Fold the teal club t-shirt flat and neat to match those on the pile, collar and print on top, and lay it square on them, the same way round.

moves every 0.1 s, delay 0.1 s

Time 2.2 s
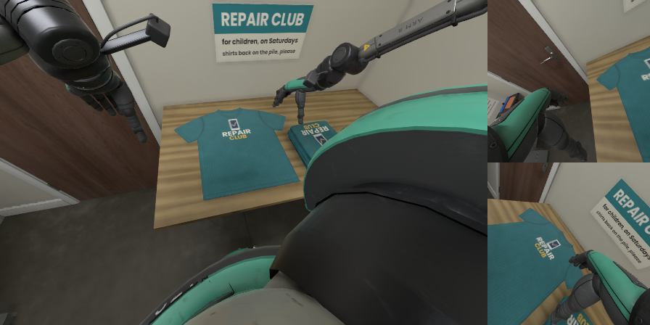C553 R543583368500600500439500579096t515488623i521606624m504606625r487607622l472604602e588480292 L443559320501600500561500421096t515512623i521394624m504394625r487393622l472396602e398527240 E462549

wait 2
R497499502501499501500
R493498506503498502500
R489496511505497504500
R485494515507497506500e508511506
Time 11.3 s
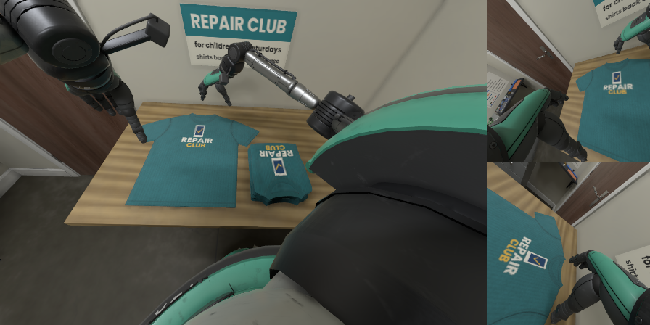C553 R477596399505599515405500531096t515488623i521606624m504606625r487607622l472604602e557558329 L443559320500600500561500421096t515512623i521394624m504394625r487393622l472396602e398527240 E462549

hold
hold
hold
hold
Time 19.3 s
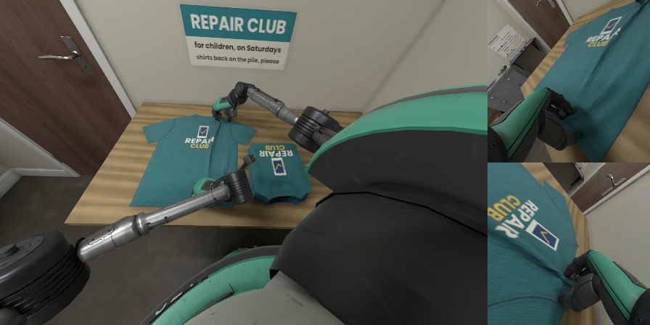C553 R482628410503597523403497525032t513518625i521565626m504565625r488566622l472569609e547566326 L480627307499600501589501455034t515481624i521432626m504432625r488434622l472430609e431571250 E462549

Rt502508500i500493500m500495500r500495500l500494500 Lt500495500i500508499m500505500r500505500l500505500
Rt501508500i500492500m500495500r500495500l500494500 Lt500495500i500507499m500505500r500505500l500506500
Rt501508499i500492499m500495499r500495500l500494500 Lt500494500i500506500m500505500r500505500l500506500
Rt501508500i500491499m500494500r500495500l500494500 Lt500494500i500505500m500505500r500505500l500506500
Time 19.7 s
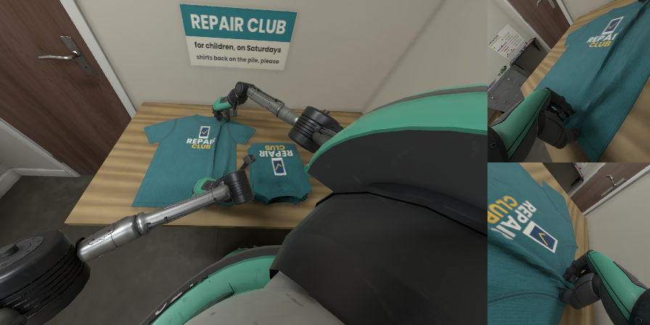C553 R481628410502597523403496525018t514525625i521557627m504559626r488559622l472562609e547566326 L480627307499600501589501455023t515477624i521440625m504438626r488440622l472437609e431571251 E462549

Rt501507500i500492498m500495500r500494500l501494500 Lt500494500i500505500m500505500r500505500l500506500
Rt501507499m500495500r500494500l501494500 Lt501493500i500506500m500506500r500506500l500506500
Rt501509499m500495500r500494500l500494500 Lt501493500i500506500m500506500r500506500l501506500
Rt501504499m500495500r500494500l500494500 Lt500493500i500507499m500506500r500506500l501506500
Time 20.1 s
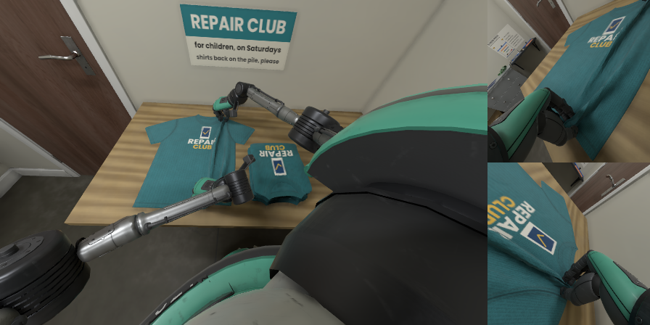C553 R481628410502597523403496525006t514531625i521550626m504553625r488553622l473555610e547566326 L480627308499600501589501455012t515472625i521446626m504444626r488446622l472445610e431571251 E462549

Rt501504499i500498499m500499499 Lt500493499i500506498m500506499r500505499
Rt502516496i499492497m500497498 Lt500492499m500506499
Rt503527490i498487494m500494496 L499503499t501490498i499504499m500502499
Rt505534486i498483492m501492496 Lt502479493i498510496m500504497
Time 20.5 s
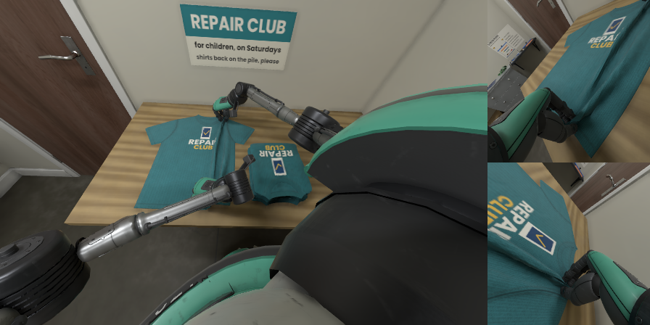C553 R481628410502597523403496525003t514532625i521550625m504550625r488547622l472549610e547566326 L480627307499600501589501455003t515468625i522451625m504450626r487452622l473451610e431571251 E462549

Lt503469487i497517492m500508495
R501504501 Lt504467485i498518491m500509495
Ri499482492m500491495
Lt504467486m502509496
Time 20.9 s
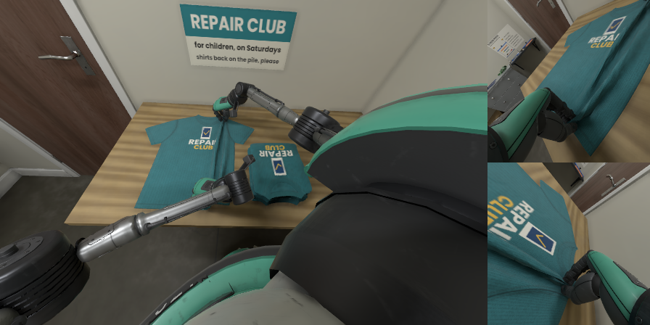C553 R482628410502597523403496525002t514534625i520550625m505551626r488547622l472549610e547566326 L480627307499600501589501455001t515466625i522450625m503450625r487453622l473451610e431571250 E462549

Rm500490495 L499503500
Rt504534485m500489495 Lt504468486i498519491
hold
hold
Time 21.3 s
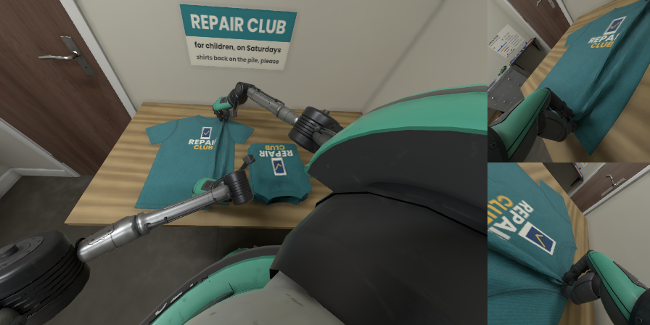C553 R482628410502597523403496525002t514534625i522548625m504551626r488547622l472549610e547566326 L480627307499600501589501455001t515466625i521450626m505450626r487452622l473451610e431571250 E462549

hold
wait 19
R500500500 L500500500
R500496500 L499495500e500504497
R499490500 L499490500e500507495
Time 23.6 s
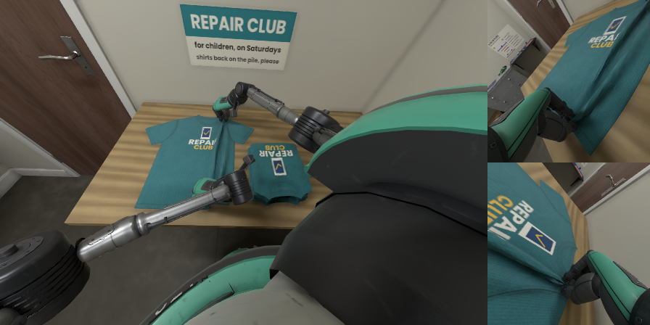C553 R482628410502597523403496525001t514533625i522548625m502550626r488547622l472549610e547566326 L480627307499600501589501455001t515466625i521450626m505450626r487452622l473451610e431571250 E462549

R499484500i496483492 L498486500
R498480499 L498482499
R498479499 L498480500
R497479499 L497479499
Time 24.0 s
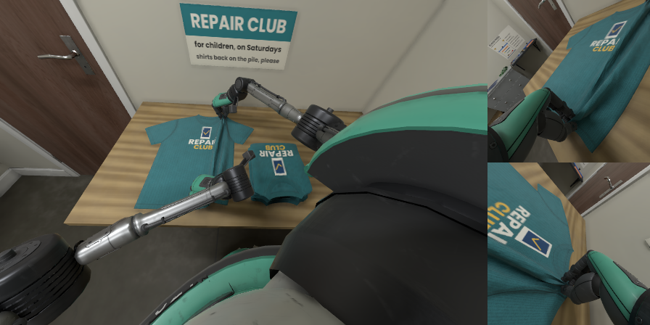C553 R481623410502597523403497525001t514534625i523548625m502550626r488547622l472549610e550565326 L480622307499600501589501455001t515466625i521450626m505450626r487452622l473451610e430572249 E462549

R497479499 L497479500e492484507
R496479499 L496479499e489475511
R496479499 L496480499e489472512
R496481499 L496482498e491477509
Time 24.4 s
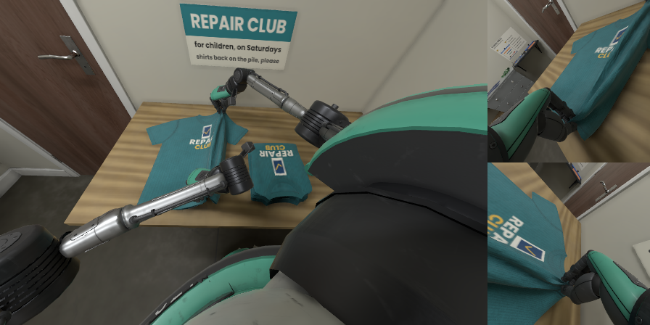C553 R480614409502597523403496525001t514534625i523548625m502550626r488547622l472549610e551563327 L479614307499600501589501455001t515466625i521450626m505450626r487452622l473451610e428566252 E462549

R496483499 L496483499e493480506
R497486499 L497486499e494484504
R497488499 L498489499e495487503
L499494499
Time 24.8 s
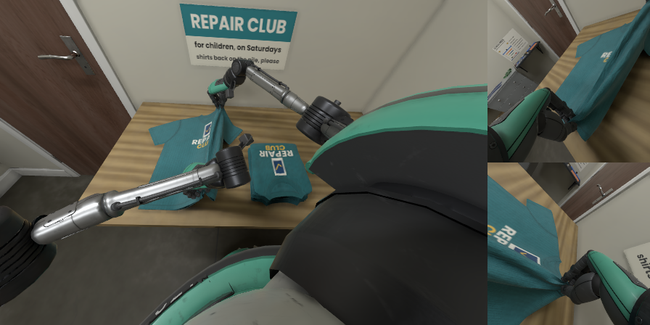C553 R478608409502597523403496525001t514534625i523548625m502550626r488547622l472549610e551561328 L477607307499600501589501455001t515466625i521450626m505450626r487452622l473451610e424558254 E462549

hold
hold
hold
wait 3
R499495500 L498496499499501500500
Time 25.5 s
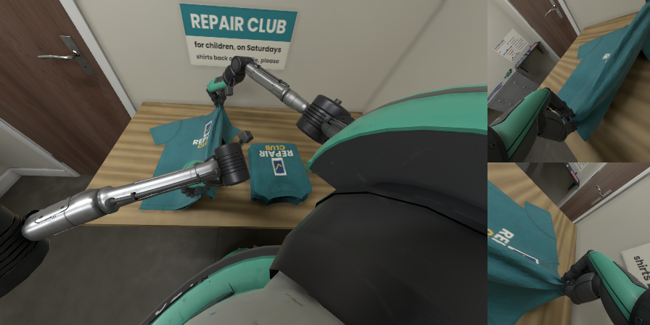C553 R478606409502597523403496525001t514534625i523548625m502550626r488547622l472549610e552560329 L477606306499600501589501455001t515466625i521450626m505450626r487452622l473451610e424556255 E462549

R498490499 L495492499499501499500
R497486498499500500500 L492488498500501499500e490491498
R496485497 L491487497500501500500e489487499
R496484497499501501500 L489484496500502501500e488483499
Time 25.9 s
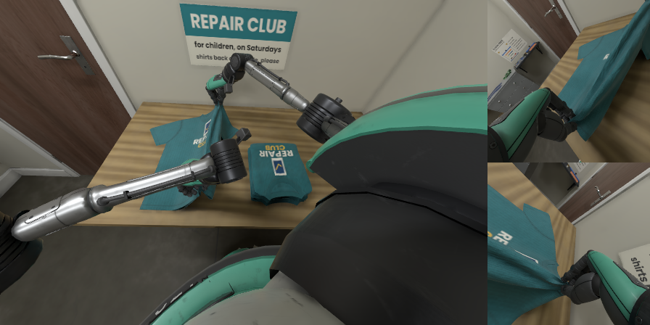C553 R477603409503597522403497525001t514534625i523548625m502550626r488547622l472549610e551559329 L475603306500600500589500454001t515466625i521450626m505450626r487452622l473451610e422554254 E462549

R497483496 L488483496500502501500e486480498
R498481495499502501500 L486480495501503501500e483474497
R497479494499503501500 L484479494501503501500e483469496
R497477493499504502500 L482477494500503501500e480464493
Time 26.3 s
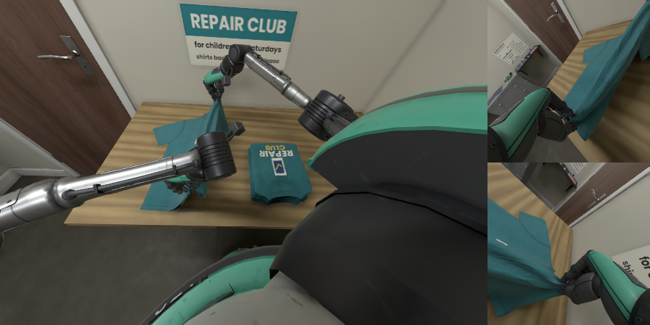C553 R476597407502598521404496527001t514534625i523548625m502550626r488547622l472549610e552558330 L470597305499600501587502452001t515466625i521450626m505450626r487452622l473451610e416546254 E462549

R497475492499504502500 L480476494500504501500e480460490
R498475491499504502500 L479475492500505501500e481456487
R499474490499504502500 L477474491500505501500e480454482
R499473488499505502500 L475473491500506501500e481453477
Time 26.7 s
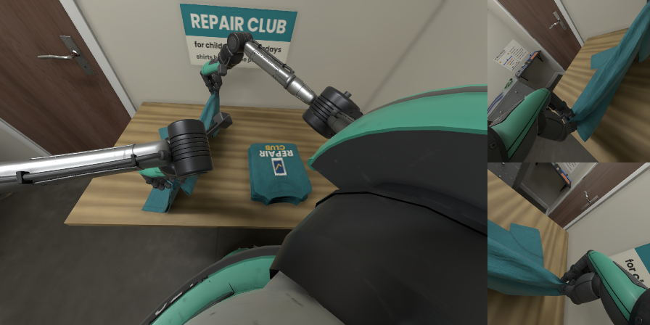C553 R475587404500598520406494532001t514534625i523548625m502550626r488547622l472549610e555556330 L462588302497600502584503447001t515466625i521450626m505450626r487452622l473451610e408531250 E462549

R500473487499506502500 L473473491500507501500e480455471
R499472485499507502500 L472472491501507501500e479465468
R501473484498507501500 L471472490501507501500
R500471483498507502500 L470471491501508502500
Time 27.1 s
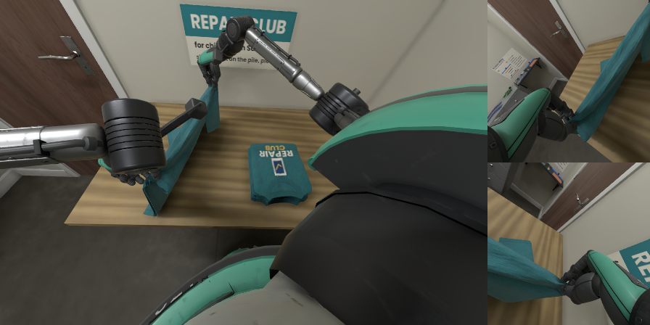C553 R474577399499598519409492540000t514534625i523548625m502550626r488547622l472549610e558554330 L452577299496600503579505439001t515465625i521450626m505450626r487452622l473451610e400514239 E462549

R501472482499508502500 L468472491501509502500
R501472480499508502500 L467472491501509501500
R502472478499509502500 L466473491501510501500
R502472477499509503500 L465473491502510501500
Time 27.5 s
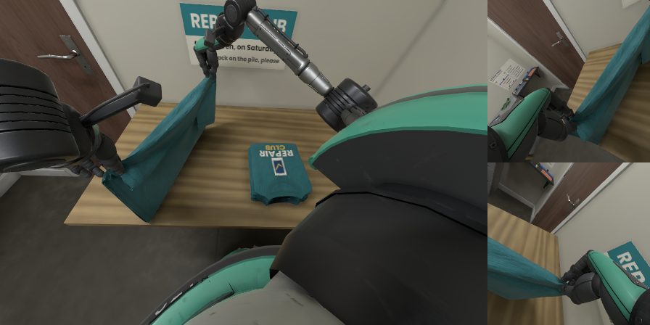C553 R474566392499598517414490550000t514534625i523548625m502550626r488547622l472549610e562551330 L439566296494600505571507430001t516465625i521450626m505450626r487453622l473451610e391510223 E462549

R502474475499510503500t505534485 L465475492502510502500
R502475474499510502500 L465475493502510502500
R502476473499510502500 L465476494501511501500
R502477472499510502500 L465477494501512501500
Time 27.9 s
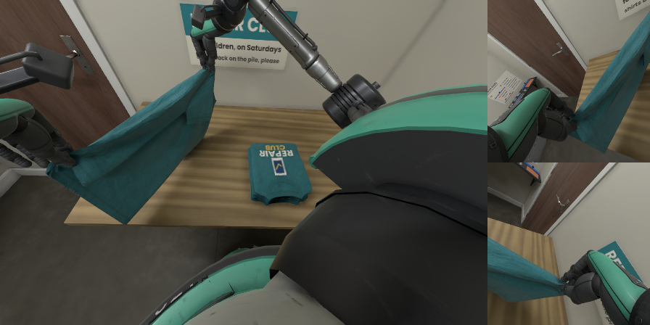C553 R475555382497599517422487561000t514534625i523549625m502550626r488547622l472549610e565549330 L425555293493599508561511421001t516465625i522449626m505450626r487453621l473451610e386511204 E462549

R502478471499511502500e503493501 L465478495502512501500
R501479469499511502500m503489495e500492502 L466479496502511501500
R501481469499511502500 L467480497502511501500
R501483468499510502500 L468482497501511501500
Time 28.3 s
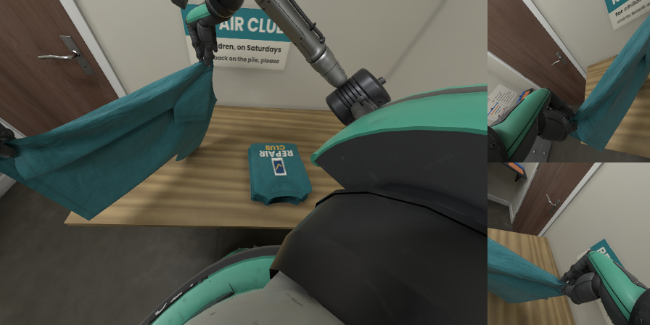C553 R476546371496599517432485572000t514534625i523548625m503551626r488547622l472549610e565546331 L411546291494599512547513413001t516465625i522449626m505450626r487453621l473451610e385514188 E462549

R501484469500510502500 L469484498502512501500
R500485468500510502500 L471485499502511501500
R499486468500510502500 L472486500502511501500
R499487468500510502500e488488505 L473487500502511500500
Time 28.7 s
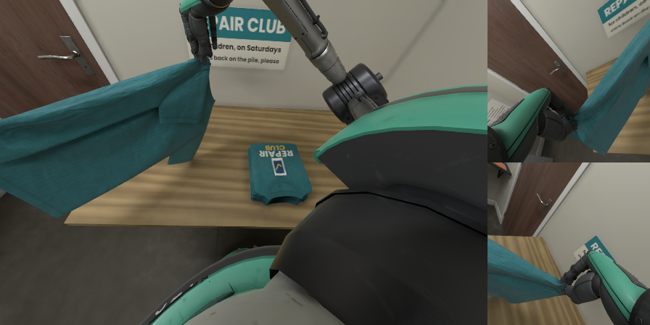C553 R476540358496598518444483581000t514535625i523548625m507551627r488547622l472549610e562545332 L398540291495599515533515407001t516465625i522449626m505450626r487453621l473451610e385517180 E462549

R498489469500510502500e492480506 L474489501501510500500
R498490471500509502500e492478505 L477490501501510501500
R498493472499509501500e488481505 L479492502502509501500
R498493473499508501500e489480504 L481492502502509500500
